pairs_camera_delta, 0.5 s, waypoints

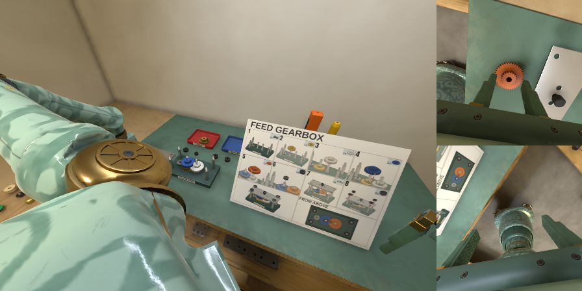R 295 188 204, 0 78 63, 47 55 -69, 110. L -380 72 679, -1 78 62, 38 -58 72, 44. Base. Head 62 39. Camera 524, 0 -78 -63

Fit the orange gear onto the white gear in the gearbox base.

R: position x=+0 y=+0 z=+0 | L: position x=+1 y=+15 z=+11 | base forward=+0 left=+0 turn_left=+0.0
